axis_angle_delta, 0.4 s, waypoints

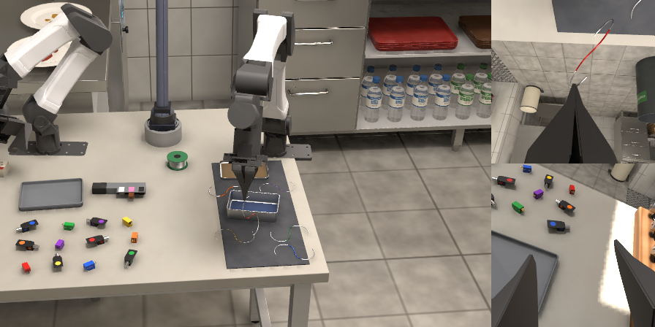R 267 -340 140, 89 25 -37, 41 -79 45, 75. L 478 210 146, 51 -6 -86, 13 99 1, 0. Camera 1921 156 1160, -84 3 -54, 2 100 3

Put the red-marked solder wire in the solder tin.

right position: 0.0 0.0 0.0
left position: -12.0 4.6 -1.1; rotation: -0.01 -0.11 0.99 10.0
